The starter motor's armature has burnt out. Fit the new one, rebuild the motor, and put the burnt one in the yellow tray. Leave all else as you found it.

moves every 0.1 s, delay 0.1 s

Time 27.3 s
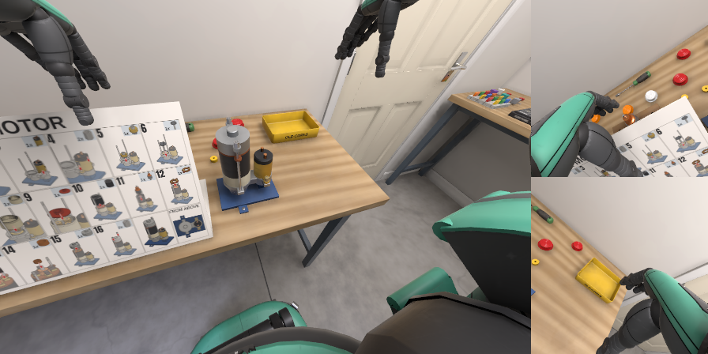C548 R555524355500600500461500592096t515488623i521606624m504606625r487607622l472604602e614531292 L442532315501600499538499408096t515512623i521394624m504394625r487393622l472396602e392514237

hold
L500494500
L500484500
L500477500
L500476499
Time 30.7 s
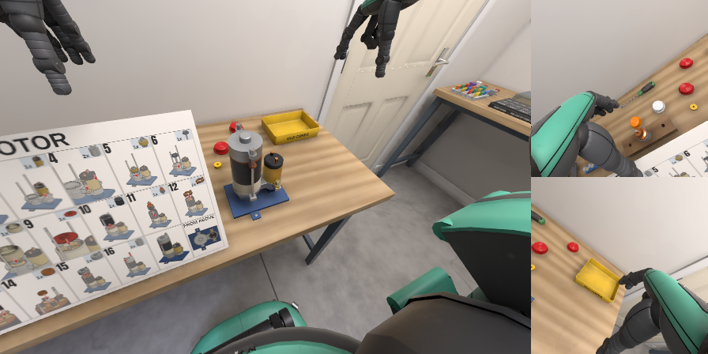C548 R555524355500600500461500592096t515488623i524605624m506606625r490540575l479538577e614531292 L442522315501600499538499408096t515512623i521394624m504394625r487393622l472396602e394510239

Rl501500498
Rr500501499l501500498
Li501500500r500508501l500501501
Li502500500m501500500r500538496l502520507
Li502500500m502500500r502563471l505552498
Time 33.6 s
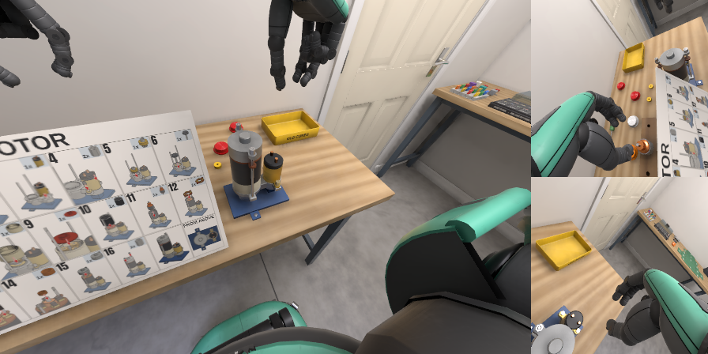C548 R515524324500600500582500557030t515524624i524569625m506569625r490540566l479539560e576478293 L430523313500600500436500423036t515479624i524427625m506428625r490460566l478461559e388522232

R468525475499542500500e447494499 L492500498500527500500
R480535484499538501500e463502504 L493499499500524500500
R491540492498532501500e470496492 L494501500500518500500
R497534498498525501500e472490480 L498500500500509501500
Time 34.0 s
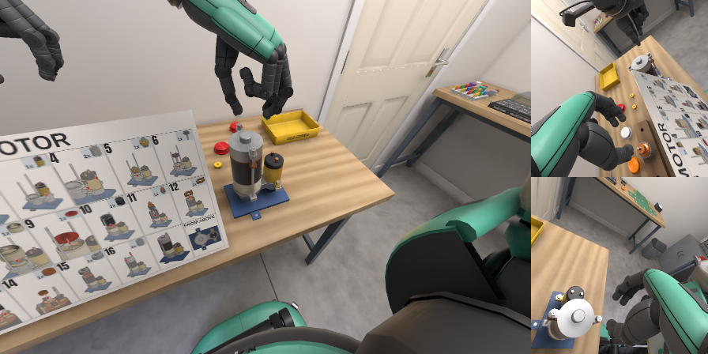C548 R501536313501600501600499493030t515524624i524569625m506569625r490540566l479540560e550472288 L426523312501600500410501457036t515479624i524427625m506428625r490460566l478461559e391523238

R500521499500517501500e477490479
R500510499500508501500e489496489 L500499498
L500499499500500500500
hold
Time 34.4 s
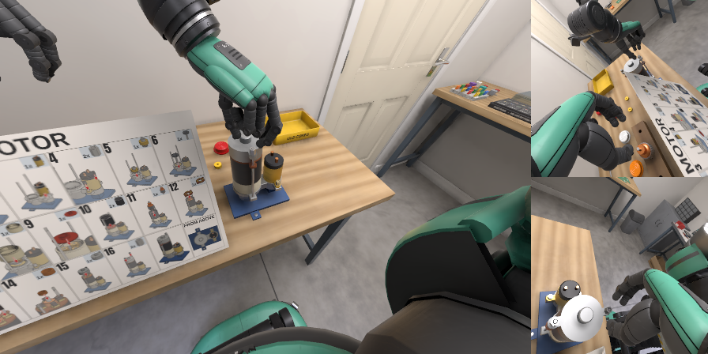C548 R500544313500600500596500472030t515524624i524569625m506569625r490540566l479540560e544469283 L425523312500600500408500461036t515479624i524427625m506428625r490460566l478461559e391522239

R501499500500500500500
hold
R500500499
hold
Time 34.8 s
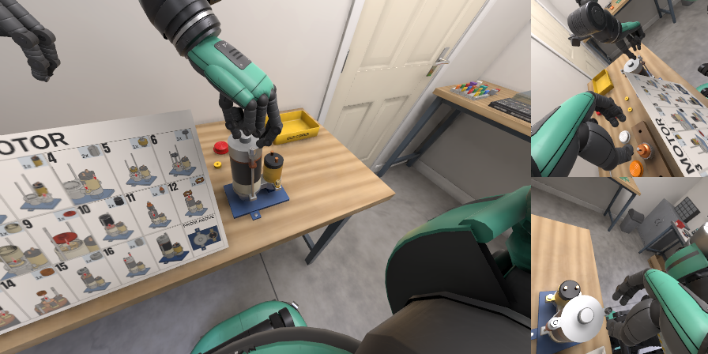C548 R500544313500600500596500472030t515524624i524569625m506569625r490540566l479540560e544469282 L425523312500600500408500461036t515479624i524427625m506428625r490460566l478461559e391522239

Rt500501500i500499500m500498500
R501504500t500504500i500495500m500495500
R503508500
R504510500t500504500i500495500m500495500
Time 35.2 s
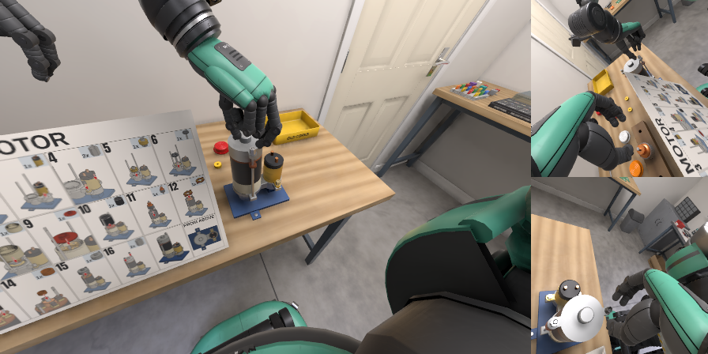C548 R501545313500600500596500472025t515526624i524566625m506566625r490540566l479540560e544469283 L425523312500600500408500461036t515479624i524427625m506428625r490460566l478461559e391522239

R503510500t500503500i500497500e498500500
R501509500t500503500i500498500e496500499
R500508499t500501500m500499500e496500500
R500505499t501512497i499493498m500493498r500500498l500500498
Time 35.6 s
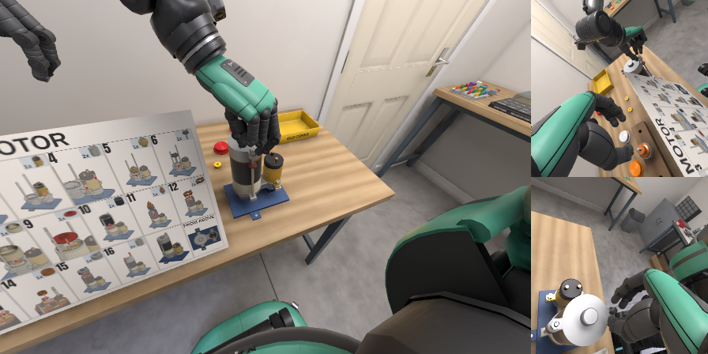C548 R501549313500600500596500472018t515530624i524563625m506563625r490540566l479540560e544469283 L425523312500600500408500461036t515479624i524427625m506428625r490460566l478461559e391522239

R500502500t500501500i500499500m501500500r499500500l500499500
Rt500508498i499496499m500496498r500500499l500500499
Rt499496502i501503501m500503501r500500501l500500501
Ri500501501m500500501
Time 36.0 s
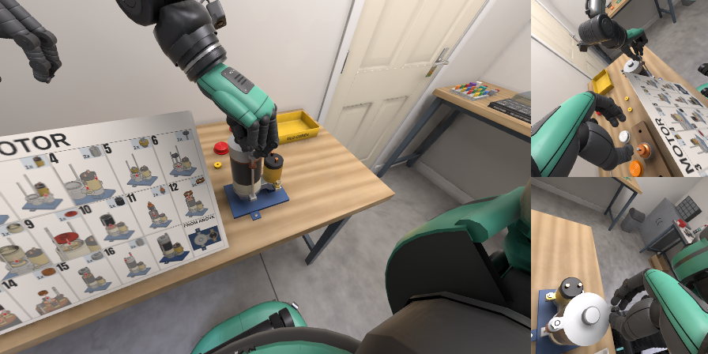C548 R501551313500600500596500472008t515536623i523559625m506559624r490540565l479539559e543470283 L425523312500600500408500461036t515479624i524427625m506428625r490460566l478461559e391522239

Rt500495501i501498501m500497501
R500499499500499500500i500495500
Ri500494500m500495500
R501499500500499500500i500494500m500495500
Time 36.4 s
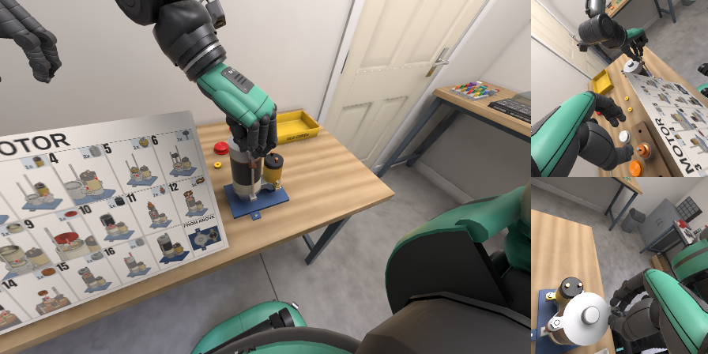C548 R501550313500600500596500473010t515531624i524557626m506557625r490540566l479539560e543470283 L425523312500600500408500461036t515479624i524427625m506428625r490460566l478461559e391522239

R500500500500499500500t500502500i500499500m500499500
R500500500500498500500t500506499i499498498m500498498r500500499l500500499e503502503
Rt501510497i498496497m500497497r500500497l501500497
R500500500500499500500t501510497m500496497
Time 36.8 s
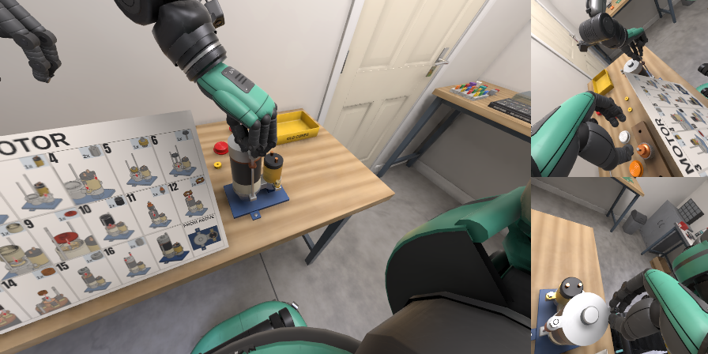C548 R502550312500600500597500475004t515535623i523555625m506555625r490540565l479539559e544470284 L425523312500600500408500461036t515479624i524427625m506428625r490460566l478461559e391522239

R499499500500499500500i499495498m499496498r500500497l501500497
R499499500500498500500t500507498r500500497l500500498
R500499499500485500500r500500497l500500498e512505511
R500499499500469500500i499494498r500500497l500500498e525511523
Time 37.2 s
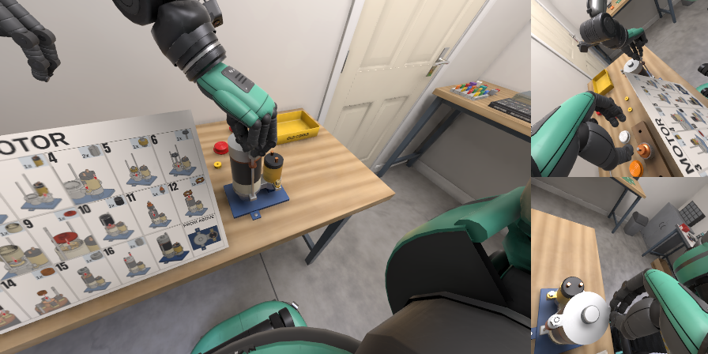C548 R502550312500600500599500484002t515537623i524555625m505553624r490540561l479539555e546471285 L425523312500600500408500461036t515479624i524427625m506428625r490460566l478461559e391522239

R500499499500455501500m501498500r500500497l500501498
R500499499500445501500l500501498
R500499498500440500500r500501498l500501498e538508510
R500499498500439500500t501507498l500501498e548519520
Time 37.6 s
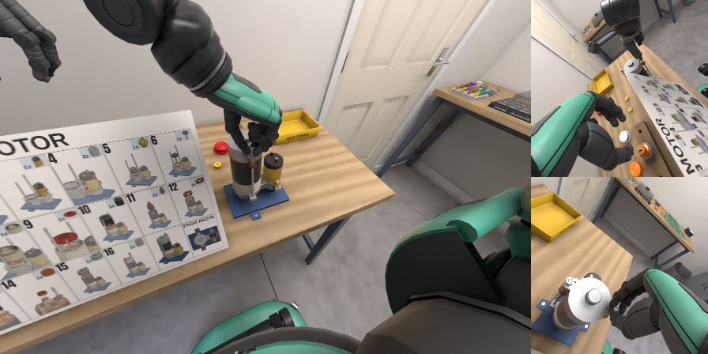C548 R502550312500600499583500556001t515538623i524555625m506553624r490540558l479541553e559474291 L425523312500600500408500461036t515479624i524427625m506428625r490460566l478461559e391522239

R500499499500440501500i498493498m499497499r499501498e554527521
R500499500500440501500i498492498r499501499l500501499e559534518
R500499500501440501500
R501499500501440501500m500497498r500502499
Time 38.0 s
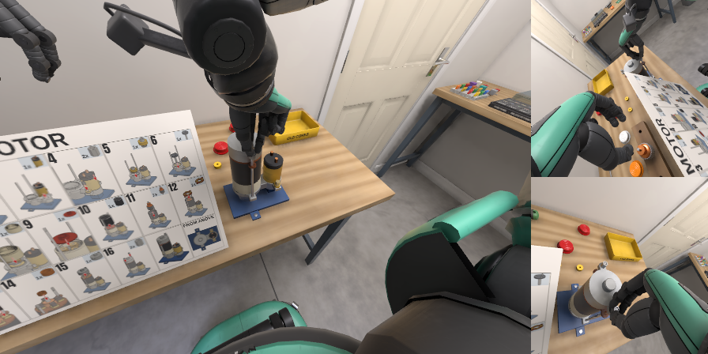C548 R502550312500600499509501600000t515538623i524554625m506552624r490541557l478542551e583487298 L425523312500600500408500461036t515479624i524427625m506428625r490460566l478461559e391522239

R501499500501440500500t501507498e560545495
R501499500500441500500m500497499
R501499500500443500500t501508498
R501500501500446501500
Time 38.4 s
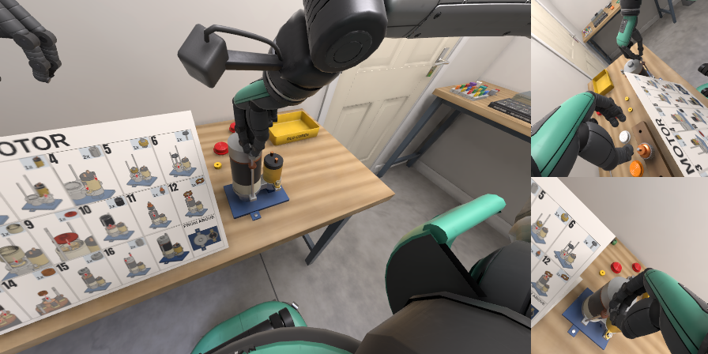C548 R502550312501600500430501572000t515538623i524554626m506552625r490543556l478542551e604507296 L425523312500600500408500461036t515479624i524427625m506428625r490460566l478461559e391522239

R501500501500447501500e515524495
R501500502500447501500i498492497m500496498
R500500502500447500500e493516513
R500500502500444500500
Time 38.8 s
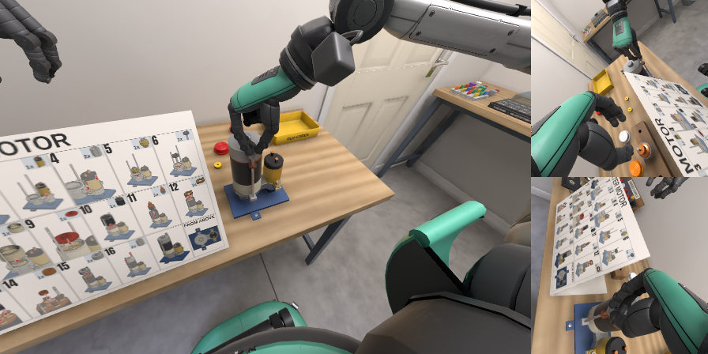C548 R502550313500600501400500503000t516538623i524554626m506551624r490543556l478542551e607515297 L425523312500600500408500461036t515479624i524427625m506428625r490460566l478461559e391522239

R500501502499440500500
R499500502499439500500m500498500
R499501501499438499500
R499501501499438499500e449496528
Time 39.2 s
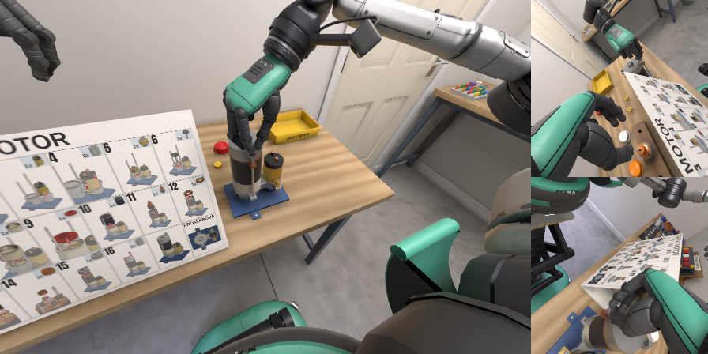C548 R502550313499600501434501425000t516539623i524554626m506552625r490543556l478542551e593516308 L425523312500600500408500461036t515479624i524427625m506428625r490460566l478461559e391522239

R499501501499438499500
R499501500499438499500e447493519
R499501499500439499500e449491513
R499501499500440499500t499506498i497489496m500497498e455483506 Le500500501
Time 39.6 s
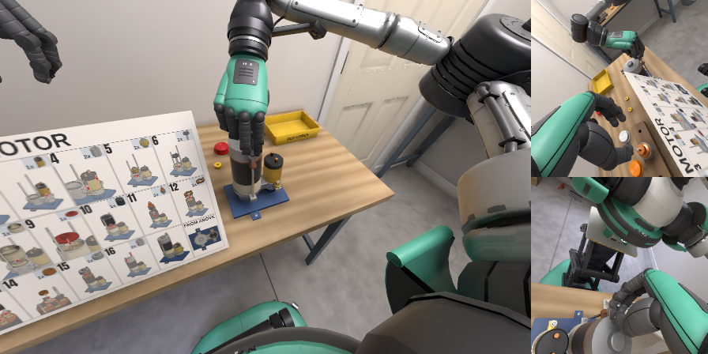C548 R501550313498600500516501401000t516539623i524554626m506551625r490543556l478542551e573514316 L425523312500600500408500461036t515479624i524427625m506428625r490460566l478461559e391522239

R500501499500444498500e462465495
R500500500500464498500t500507498i498491497e475465491
hold
R501500500i497491496m500498499
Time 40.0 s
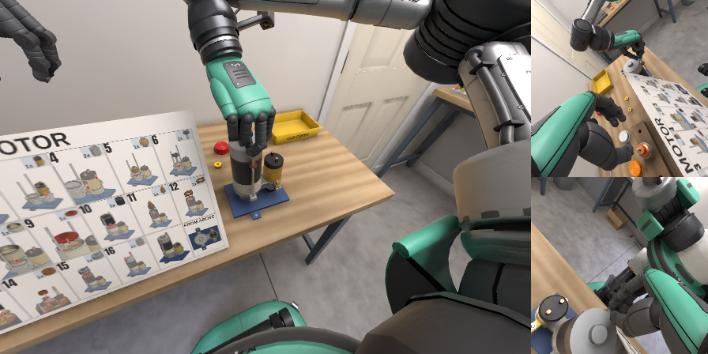C548 R501550313499600500564500423000t515538624i525553626m506551624r490543556l478542551e563503314 L425523312500600500408500461036t515479624i524427625m506428625r490460566l478461559e391522239

hold
Rt500506498i498493497m500499499
R500500500t500502499i500497499m500499500
R500499500501502499500t500499500i501500500m500501500
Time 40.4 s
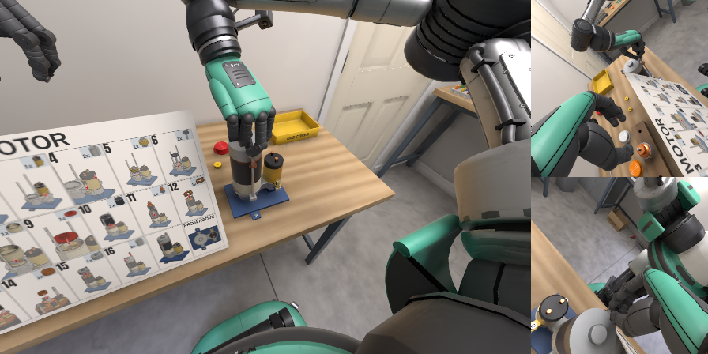C548 R501550313499600499564500423000t515538624i524553626m505551624r490543556l478542551e563503314 L425523312500600500408500461036t515479624i524427625m506428625r490460566l478461559e391522239

R500498500500509499500t500499500i500501500m500501500
R500498501500520500500t500498500i500502500m500502500
R500497501500536500500t500498500i500502500m500503500e521498496
R501497500500550500500t500495500i500506500m500507500r500499501l500499501
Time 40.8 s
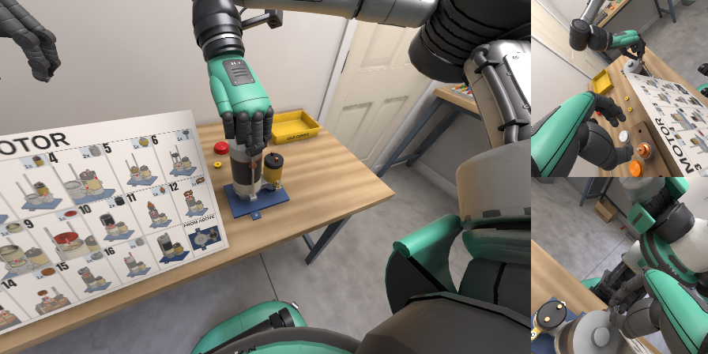C548 R501549313500600500538500408005t515536624i525556626m505555625r490543556l478542551e567503313 L425523312500600500408500461036t515479624i524427625m506428625r490460566l478461559e391522239

R501497500500557500500i499508499m501508499r500499502l500500503e542500490
R501498500500558500500t500498501m501507500r500498506l500499504
R501499500500558500500i499502500m501503501r500499504l501497504e548501481
R502500499500558501500m500500501l501498505
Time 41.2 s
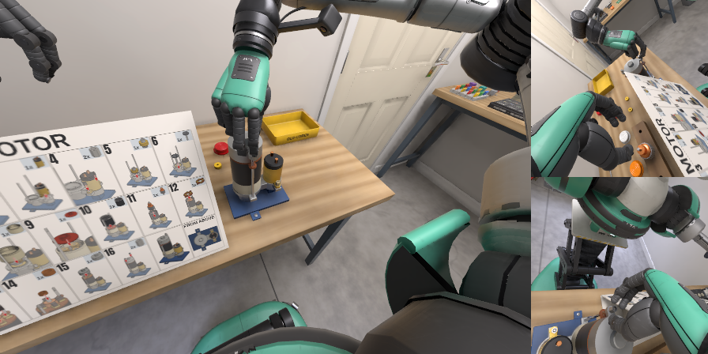C548 R501549313501600501457501410016t515532624i524564625m506563625r490541561l478540555e585504308 L425523312500600500408500461036t515479624i524427625m506428625r490460566l478461559e391522239

R501499499500558501500r500498503e547504473
R501499499500557501500i500499500r500498503e542509474
R501499499500556500500t500499500r500499503l500500502
R501499498500555500500
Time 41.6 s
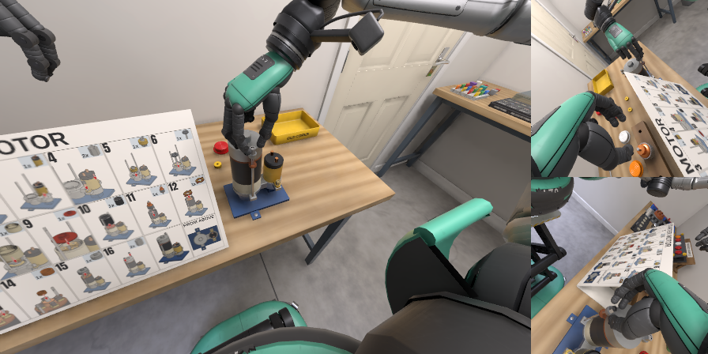C548 R502549313501600500404501472015t515532625i524562626m506562625r490539564l478539559e603506297 L425523312500600500408500461036t515479624i524427625m506428625r490460566l478461559e391522239

R500500498500553501500r500501501
R499500498500550501500r500501501e511503490
R499499498500549500500r500501501e501501500
R500500499500550499500e490493507
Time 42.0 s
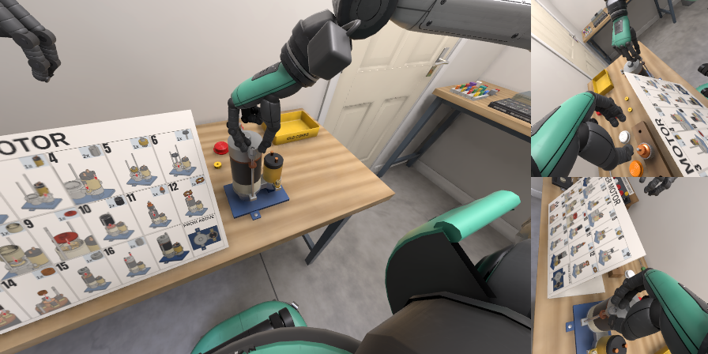C548 R502549312500600500410500544016t515531625i524562626m506562625r490540565l478539560e608508293 L425523312500600500408500461036t515479624i524427625m506428625r490460566l478461559e391522239

R499500499500551499500
R498499499500554500500
R498499499500557500500e454461513
R499500499500559499500
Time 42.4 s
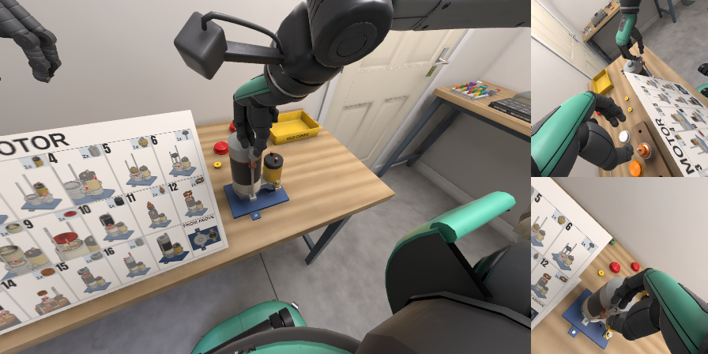C548 R502549312499600500467500595016t515531625i524562626m506562625r490540566l478539560e596496297 L425523312500600500408500461036t515479624i524427625m506428625r490460566l478461559e391522239

R499501499499559498500
R499501499499559498500e439468504
R499500500500558498500e442473498
R500500500500558498500
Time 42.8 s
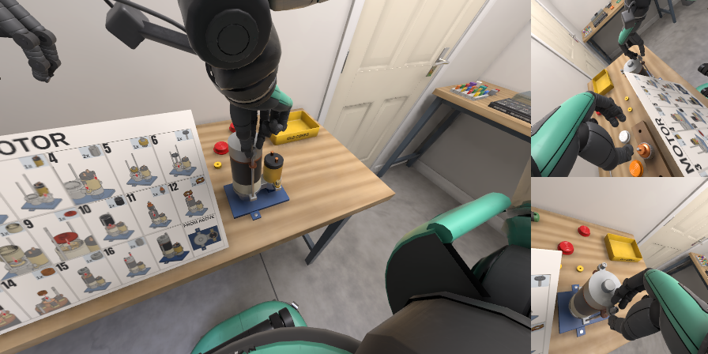C548 R502549312499600500550501587016t515531625i524562626m506562625r490540566l478539560e572483299 L425523312500600500408500461036t515479624i524427625m506428625r490460566l478461559e391522239

R500500500499559499500e455488497
R500502500499559499500e461487491
R500502500500557499500e468489491
R500502499500553499500e465480475
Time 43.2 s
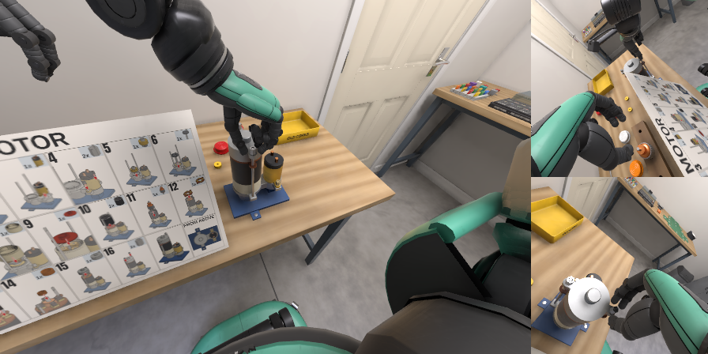C548 R502550312500600500598500520016t515531625i524562626m506562625r490540566l478539560e555478296 L425523312500600500408500461036t515479624i524427625m506428625r490460566l478461559e391522239

R500501500499549499500e458470454
R500499501500532500500e467478461
R499498501501513501500
Rt501500500
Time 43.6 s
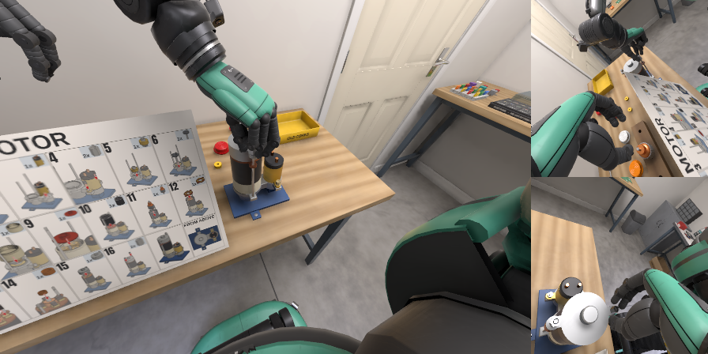C548 R501550313500600500596500472016t514531625i524562626m506562625r490540566l478539560e543469283 L425523312500600500408500461036t515479624i524427625m506428625r490460566l478461559e391522239

hold
hold
hold
hold
